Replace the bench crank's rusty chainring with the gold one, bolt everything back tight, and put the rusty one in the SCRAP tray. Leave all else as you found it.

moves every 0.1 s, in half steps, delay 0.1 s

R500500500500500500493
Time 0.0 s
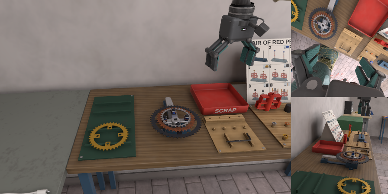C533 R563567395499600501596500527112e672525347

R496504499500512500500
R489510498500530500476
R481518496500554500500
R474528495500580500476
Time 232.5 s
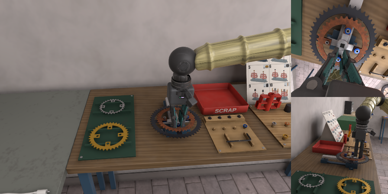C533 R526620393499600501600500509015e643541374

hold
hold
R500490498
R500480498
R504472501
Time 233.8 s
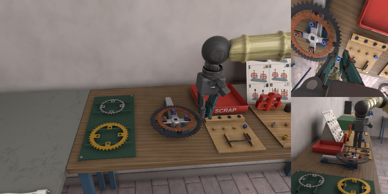C533 R554614399499600501600501509014e670546366

R613500523
R598504520
R579514516500500498500
R549540510
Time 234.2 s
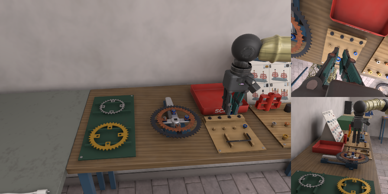C533 R579614404498600501600501508014e690554357

R519562504
R504566501
R500554498500500500500
R500532498
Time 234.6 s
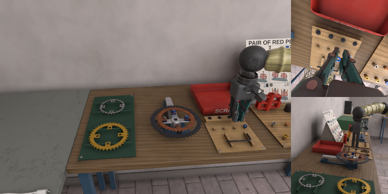C533 R585626406500600501600500508014e695560356

hold
hold
hold
hold
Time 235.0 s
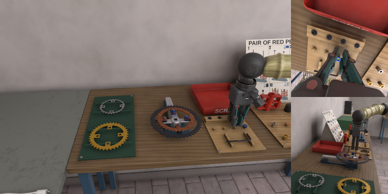C533 R586630406499600501600501508014e695562357

hold
R498498498
hold
hold
R498500500
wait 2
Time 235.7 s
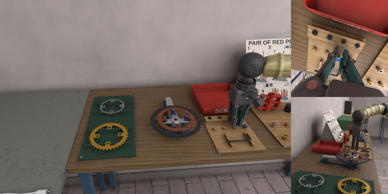C533 R585630406499600501600501508014e695562357

R500502500
R500508500
R498510500
R498508498
R500508498
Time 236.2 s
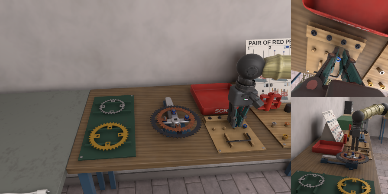C533 R585631406499600501600501508014e695562357

R500508500
hold
hold
R500500498
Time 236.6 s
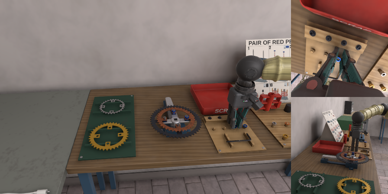C533 R585633406499600501600501508014e695563357

hold
hold
hold
R498498498500500500510
R498496498500500500509
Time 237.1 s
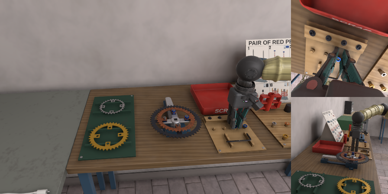C533 R585633406499600501600501508014e695563357

hold
R500494500
R500474500
R500450500
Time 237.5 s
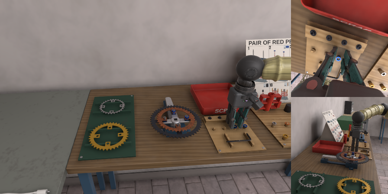C533 R585632406499600501600501508023e695562357

R498432498
R494428499
R480442502
R457460507e465476518
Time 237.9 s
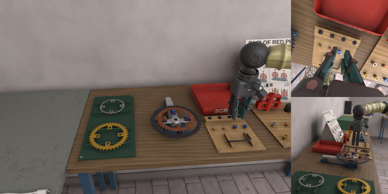C533 R585619405499600501600501509023e695558355

R421482513
R393496517
R381500517
R381500517
